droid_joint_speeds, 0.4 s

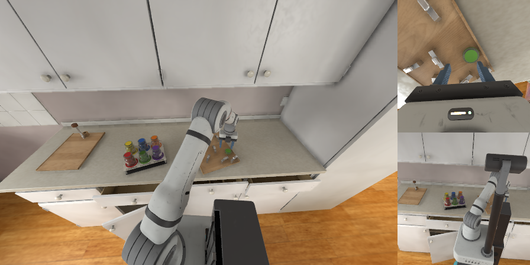R joints 117 49 80 0 51 -20, -225 -567 77, 0 1 -100, -99 11 0, 63. Torso joints 587. Base. Head -87 41. Camera -72 66 742, 4 -75 -66, -100 -5 0

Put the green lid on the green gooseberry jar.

[0.06, 0.13, -0.15, 0.01, 0.03, 0.00, 0.42, 0.000, 0.000, 0.000, 0.000, 0.00, 0.00]
